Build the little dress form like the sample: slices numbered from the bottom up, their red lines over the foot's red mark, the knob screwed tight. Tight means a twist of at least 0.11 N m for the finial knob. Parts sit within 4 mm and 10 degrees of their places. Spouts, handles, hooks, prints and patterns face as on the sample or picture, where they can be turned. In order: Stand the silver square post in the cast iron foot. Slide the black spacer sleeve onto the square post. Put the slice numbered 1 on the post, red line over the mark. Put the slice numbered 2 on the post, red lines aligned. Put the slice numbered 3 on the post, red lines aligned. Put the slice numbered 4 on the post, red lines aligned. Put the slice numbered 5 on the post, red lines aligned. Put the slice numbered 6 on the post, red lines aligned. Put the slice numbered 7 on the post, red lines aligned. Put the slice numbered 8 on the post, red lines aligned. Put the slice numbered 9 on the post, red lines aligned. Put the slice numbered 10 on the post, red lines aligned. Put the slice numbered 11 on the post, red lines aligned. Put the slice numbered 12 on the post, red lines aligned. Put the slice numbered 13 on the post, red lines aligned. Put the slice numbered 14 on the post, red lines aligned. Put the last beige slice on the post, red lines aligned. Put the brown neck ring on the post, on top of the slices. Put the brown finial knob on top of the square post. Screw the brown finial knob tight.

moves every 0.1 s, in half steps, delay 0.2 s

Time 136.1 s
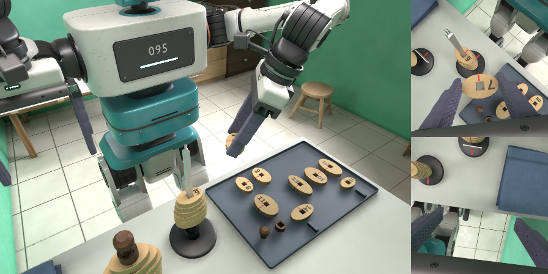C537 R433585336500600500416500445128e360523351 L514596364460591506514500599064e577542426

L474476494500538500500
L474476494498536501500
L474476496498536501500
L474476496500536500500
L471478493500536500500
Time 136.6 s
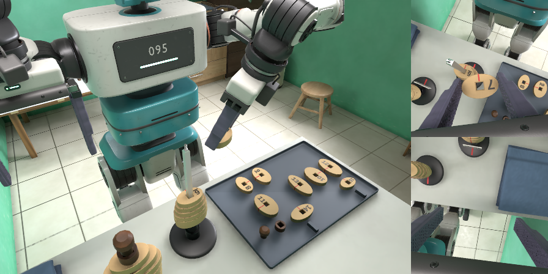C537 R433585336500600500416500445128e360523351 L507590363464591520548500588064e568540414

L468482490500536500500
L456490488499536498500e441488458
L446500486499534498500e434492456
L453506485500524500500e444496465
L467506488500516500500e462502477
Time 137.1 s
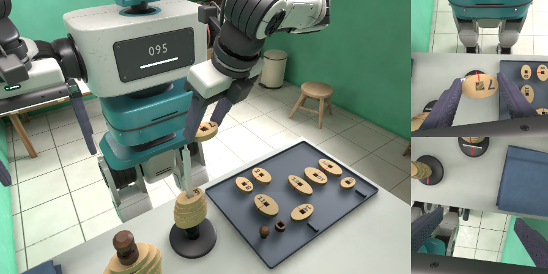C537 R433585336500600500416500445128e360523351 L498584360473591531576500565064e554538402

L485502495
L496502500
hold
L500500500
L499502498
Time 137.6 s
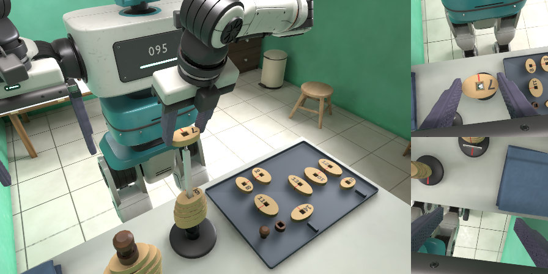C537 R433585336500600500416500445128e360523351 L490586358478591534584500554064e545538396

L499512498
L499524498500498500500
L499534498
L499542498
L500560500
